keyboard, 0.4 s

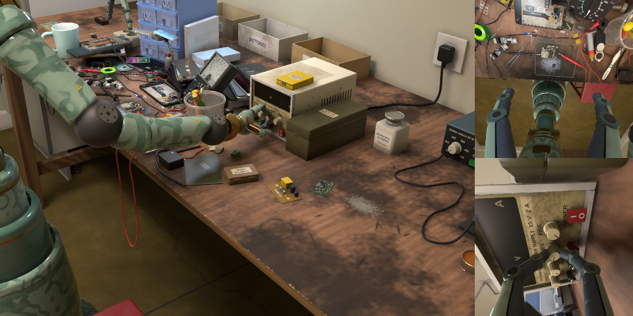R 76 577 1197, 70 17 70, -12 98 -12, 7, tips 0 -9 95, 0 9 96. L -264 391 1313, -3 100 -2, 60 0 -80, 83, tips 0 50 96, 0 -49 97. Camera 625, 1 50 87, 100 -1 0

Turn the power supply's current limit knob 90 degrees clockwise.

R> a1 r1 i14 e3 j13 x7
